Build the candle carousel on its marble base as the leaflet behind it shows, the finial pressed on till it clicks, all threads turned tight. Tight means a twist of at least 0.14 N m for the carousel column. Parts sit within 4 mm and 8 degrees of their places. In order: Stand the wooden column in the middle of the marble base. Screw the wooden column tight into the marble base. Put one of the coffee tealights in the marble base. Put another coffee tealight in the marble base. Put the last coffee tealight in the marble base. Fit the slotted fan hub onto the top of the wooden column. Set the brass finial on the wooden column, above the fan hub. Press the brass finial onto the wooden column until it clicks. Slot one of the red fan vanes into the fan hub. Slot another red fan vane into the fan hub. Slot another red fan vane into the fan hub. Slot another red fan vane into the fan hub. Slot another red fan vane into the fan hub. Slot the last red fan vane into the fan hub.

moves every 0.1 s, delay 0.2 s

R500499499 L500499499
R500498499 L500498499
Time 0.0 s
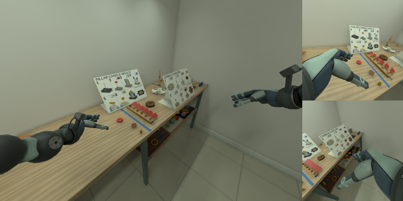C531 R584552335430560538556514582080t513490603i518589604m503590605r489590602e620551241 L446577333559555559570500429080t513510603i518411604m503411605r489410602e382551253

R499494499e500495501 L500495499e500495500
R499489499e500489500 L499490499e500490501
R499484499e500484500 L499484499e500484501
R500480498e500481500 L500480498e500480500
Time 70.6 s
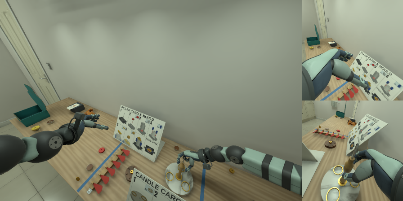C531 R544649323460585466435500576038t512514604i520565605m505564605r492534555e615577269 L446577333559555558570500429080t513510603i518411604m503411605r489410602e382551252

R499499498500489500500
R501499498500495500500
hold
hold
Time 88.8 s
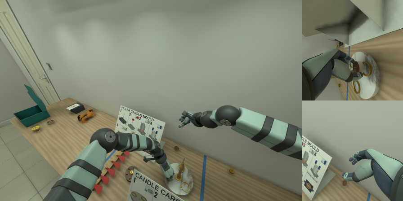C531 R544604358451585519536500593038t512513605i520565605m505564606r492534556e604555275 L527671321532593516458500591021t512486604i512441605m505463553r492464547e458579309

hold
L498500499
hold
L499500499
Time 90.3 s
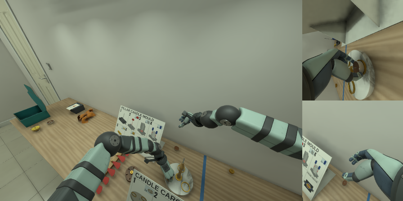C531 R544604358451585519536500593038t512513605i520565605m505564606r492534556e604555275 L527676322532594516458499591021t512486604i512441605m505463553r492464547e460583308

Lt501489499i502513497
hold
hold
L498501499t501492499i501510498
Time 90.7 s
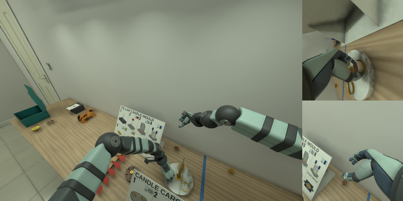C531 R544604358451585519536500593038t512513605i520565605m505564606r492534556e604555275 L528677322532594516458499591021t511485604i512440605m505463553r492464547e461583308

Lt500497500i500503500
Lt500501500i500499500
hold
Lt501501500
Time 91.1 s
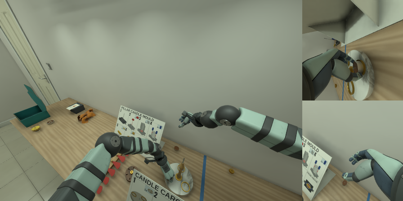C531 R544604358451585519536500593038t512513605i520565605m505564606r492534556e604555275 L527677322532594516458499591022t510486604i512439606m505463553r492464547e461583308

Lt501501500i500499500
Lt500503500i500498500
Lt501506500i501491500m500501503r500501502
Lt501506500i500491500m500500505r500502505
Li500494500m500500505r500502506
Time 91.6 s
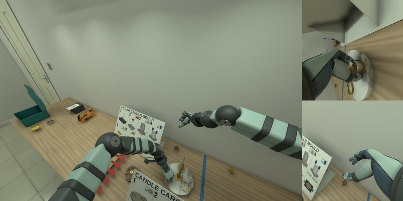C531 R544604358451585519536500593038t512513605i520565605m505564606r492534556e604555275 L527677322531594516458499591026t511488604i512437606m505463553r492464547e461584308

Lt501501500m500500505
Lm500500504r500500504
Lt501499500m500500504
hold
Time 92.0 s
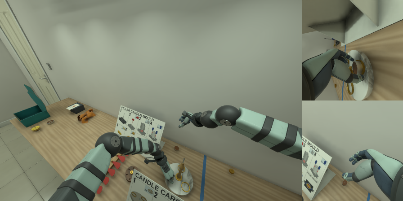C531 R544604358451585519536500593038t512513605i520565605m505564606r492534556e604555275 L527677322531594516458499591034t512493604i512429606m505463559r492466553e461584308

hold
L499499499t500496500i500502499
L499498499t500495500i500503499
Lt500495500i500504500
Lt500496500i500505500
L499499499t500496500i500505500
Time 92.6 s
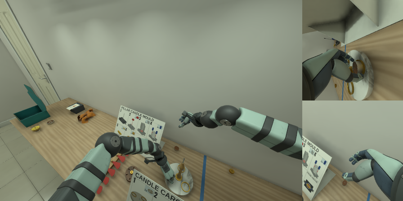C531 R544604358451585519536500593038t512513605i520565605m505564606r492534556e604555275 L527677322531594516458499591028t512488604i512432605m505463562r492466555e461583308

Lt500496500i500505500
Lt500496500i500505500
Lt500499500
Lt500497500
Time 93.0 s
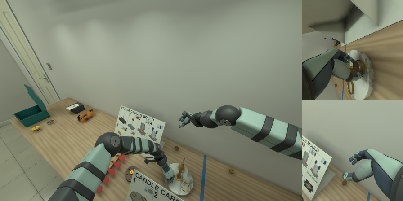C531 R544604358451585519536500593038t512513605i520565605m505564606r492534556e604555275 L527677322531594516458499591022t512485605i512438605m505463562r492466555e461583308

Lt501493499i501507499m500500498r500500498
Lt501488498i502510498m500500497
Lr500500497
Lt501488498i501512498m500500497
Lr500500498
Lm500500497r500500498
Lr500500498
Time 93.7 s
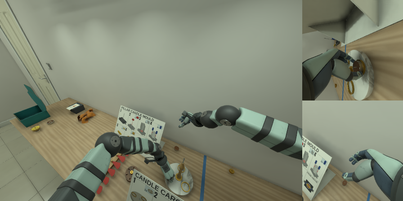C531 R544604358451585519536500593038t512513605i520565605m505564606r492534556e604555275 L527677322531594516458499591020t513484604i513439605m505463559r492466552e461583308

hold
Lm500500498r500500498
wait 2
L499499499m500500498r500499498
L499498499
hold
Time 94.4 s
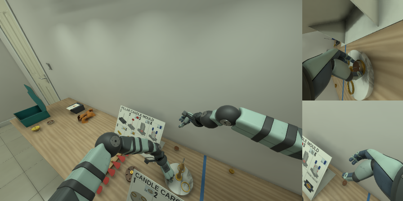C531 R544604358451585519536500593038t512513605i520565605m505564606r492534556e604555275 L527677322531594516458499591020t513484604i513439605m505463555r492466549e461583308

L499499500500500499500
Lm500499499r500499499
L499500499
hold
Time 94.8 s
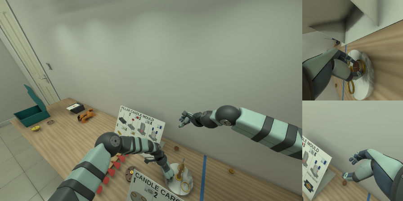C531 R544604358451585519536500593038t512513605i520565605m505564606r492534556e604555275 L527677322532593516458499591020t513484604i513439605m505463553r492465547e460583308

L499500499
L499500499
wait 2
L499500499t500494499i501506499
L499501499t501500500i501500500
L499500499t500501500i500499500
hold
L499499499t500501500i500499500
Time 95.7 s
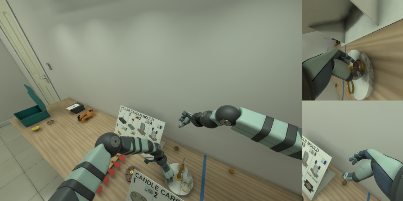C531 R544604358451585519536500593038t512513605i520565605m505564606r492534556e604555275 L528677322532593516458499591022t513485604i513438605m505462553r492464547e461584308

Lt500501500i500499500
Lt500505500i500495500
Lt500507500i500492500m500501504r500501504
Lt500505500i500494500m500500505r500502506
Lm500500505r500502507
Lm500500505
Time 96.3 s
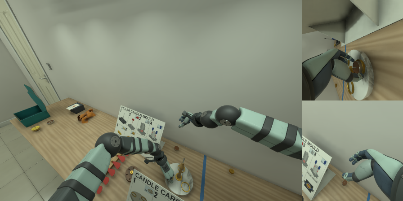C531 R544604358451585519536500593038t512513605i520565605m505564606r492534556e604555275 L527677322532593516458499591031t513491605i513431606m505463554r492465548e460584308

Lm500501504r500500503
Lm500501504r500500502
hold
hold
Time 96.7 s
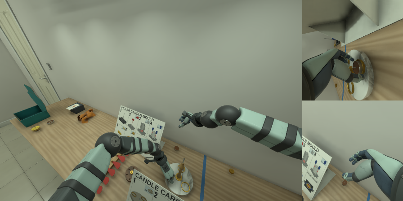C531 R544604358451585519536500593038t512513605i520565605m505564606r492534556e604555275 L527677322532593516458499591033t513492605i513430605m505463561r492466555e460584308

Ri499501501
Rt500495500i498507501m500492496
Rt500486501i496516501m499480483
Rt500479499i495520498m500474467
Rt500481498i494517497m501481463
hold
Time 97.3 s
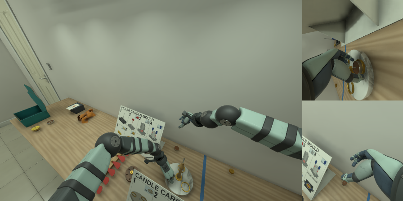C531 R544604358451585519536500593048t512501606i517580606m504545589r492534556e604555275 L527677322532593516458499591032t513492605i513430605m505464562r492466555e460584308

Ri498504499
Rm500500496
hold
R501506499t500507501i500497501 L498495498
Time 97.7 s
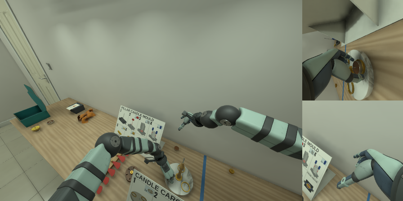C531 R544604358451585519536500593060t512490603i513589604m505537563r492534556e604555275 L527677322532593516458499591032t513492605i513430605m505464562r492466555e460584308

R504519499t500510501i500494501 L497487498
R507534498500500501500t500508501i500491502 L493476498500498500500
R510547497t500505500i500493501 L486466498500496500500
R511554497501500501500t500503500i500494500e511535500 L479457497500494500500
R512560497501499501500t500506501i500494501m500500499r500500499e511537498 L474450497499493500500
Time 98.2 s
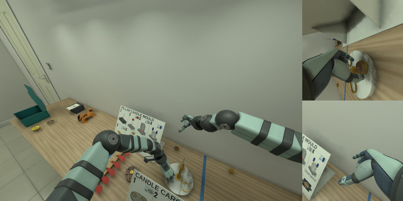C531 R546614358450584519536500593048t513499605i513582605m505537563r492534556e607562275 L526671322532593517456499590032t513492605i513430605m505464562r492466555e456576309

R513562499501499502500t500501500i500501500m500499500r499500500e508536499 L472445497499493500500
R514561501501499502500t500501500i500499500r499500500e504533501 L471443497500493500500e459462487
R515560505t500511500i500489500m500500499r500500499e499533504 L471444496500492500500
R517560509501499501500t501522499i501477499m500500497r501500497 L471443496500492500500
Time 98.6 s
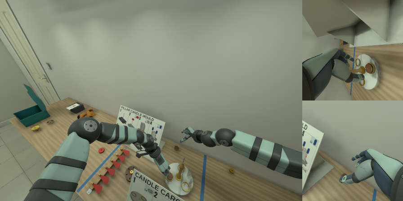C531 R552638358448583519535500594041t513503605i513578606m505536562r491534555e610576274 L516649321530593519447499585032t513492605i513430605m505464562r492466555e439558305

R516555512t500497499i500502499m500501500r501500500 L471444497500492500500
R515549513t500490499m500500501 L471444497500492500500
R511538512501500501500r500500502 L473448497499493500500
R508527509 L476454497499493500500
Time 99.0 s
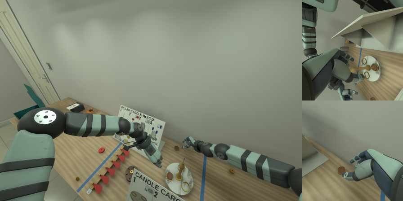C531 R558659361447582519534500594021t513516605i513563606m505536561r492534553e609585276 L505628321528593523439499579032t513492605i513430605m505464562r492466555e427547298

R505517506 L481463497500494500500
R502509503 L486473498500496501500
R501504501 L491482499
L495490499500499500500
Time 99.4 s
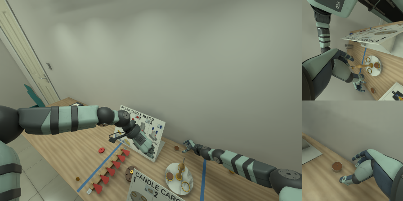C531 R562672366446582520534500594042t513502604i513576605m505536562r492534555e605593279 L496609320526593525431500572032t513492605i513430605m505464562r492466555e415538286

L498496499
L499498499
hold
hold
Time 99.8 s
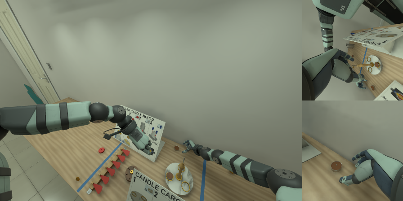C531 R562674366446582520534500594042t513502604i513577605m505536562r492534555e604594280 L493604320525593526429499571032t513492605i513430605m505464562r492466555e413536283

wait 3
R499499499 L500500499
hold
hold
R499499499
hold
R498499500t500504500i500497500
R494503502t500507500i500494500
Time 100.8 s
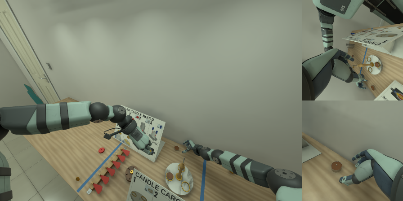C531 R562673366446582520534500594042t513502604i513577605m505536562r492534555e604594280 L493604320525593526429499571032t513492605i513430605m505464562r492466555e413536283

R488507504i500493500
R483512506499500500500t500505500i500494500 L499500499
R481513508t500504500i500494500
R483514507t500504500i500495500
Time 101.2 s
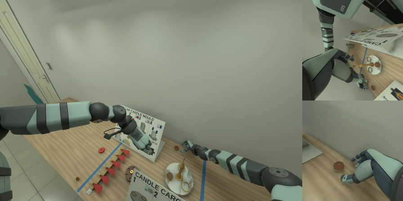C531 R559676368446582520534500594033t513508604i513571605m505536562r492534555e602595282 L493604320525593526429499571032t513492605i513430605m505464562r492466555e413536283

R487511506t500504500i500495500
R491508503t500504500i500495500
R494505502t500504500i500495500
Rt500504500i500496500
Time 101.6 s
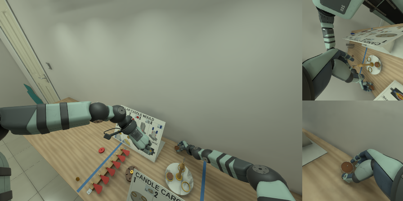C531 R552682371446582519534501594025t513513604i513564605m505536562r492534555e594600286 L493604320525593526429499571032t513492605i513430605m505464562r492466555e413536283

R499501499t500499500i500496500
Rt500503500i500497500
Rt500508499i500493499m500500498r500500498
Rt501513498i501491498m500500497
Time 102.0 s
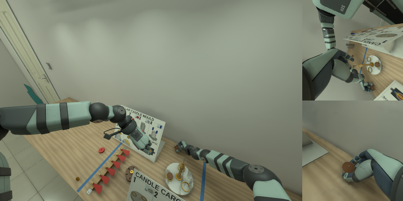C531 R552682371446582519534500594023t513513604i513561605m505536562r492534555e593601287 L493604320525593526429499571032t513492605i513430605m505464562r492466555e413536283

Rr500500497
R500499499t500513498i501489498m500500497
Rm500500497r500500498
R500498499r500500498
R501491495502499502500t501512498m500500497r500500498
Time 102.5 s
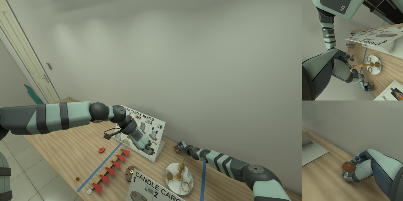C531 R552682371446582519534500594020t513515604i513561605m505537558r492534552e593601287 L493604320525593526429499571032t513492605i513430605m505464562r492466555e413536283

R503483490504497505500e517497489
R508477478507494509500t501511498i502488497m500500498r500500498e530497477
R511476464509491513500m500500498r500500498
R510476451507489512500
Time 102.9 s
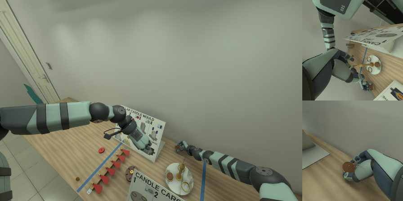C531 R553677367440577521530498595020t512516604i512561605m505537555r492534550e600599281 L493604320525593526429500571032t513492605i513430605m505464562r492466555e413536283

R506478444504487506500
R497485448498488495500t501512498i501489498m500501499r500501499
R489496454493491486500
R486503465493494485500
